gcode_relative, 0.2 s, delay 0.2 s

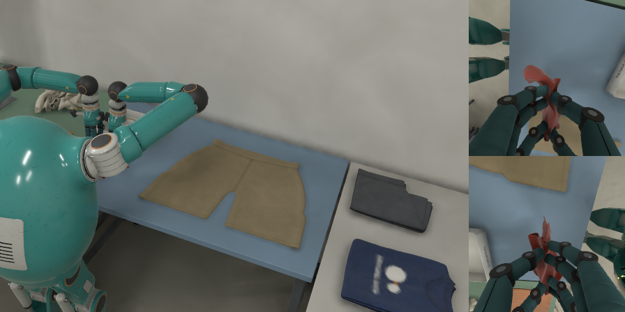R 354 -107 977, 1 9 -100, -100 -2 -1, 1, tips 0 -13 145, 12 9 147, -12 2 147. L 352 -31 975, -1 -8 -100, 100 2 -1, 0, tips 0 12 145, 12 -5 145, -12 -4 146. Base. Camera -1027 -789 2093, 79 14 -60, 23 -97 9

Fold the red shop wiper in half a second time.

T1 G91 G1 X-5.2 Y-0.9 Z0.1 A0.0 B-0.1 C-2.2 S0.0
T2 G91 G1 X-1.8 Y-1.2 Z0.0 A0.0 B0.0 C-2.8 S0.0
